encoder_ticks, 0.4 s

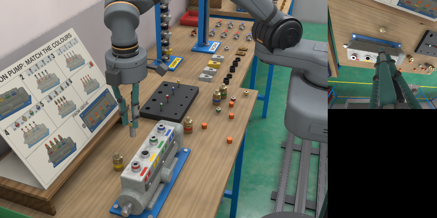R joints 9 -49 38 82 -20 70 -33, 542 250 955, 1 0 -100, 81 -59 1, 20. Torso joints 755. Base. Camera 182 950 1512, 30 -78 -56, -94 -34 -3
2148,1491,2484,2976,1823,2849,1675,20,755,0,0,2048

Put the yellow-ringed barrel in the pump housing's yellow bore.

2101,1445,2448,3008,1828,2857,1873,15,755,0,0,2048
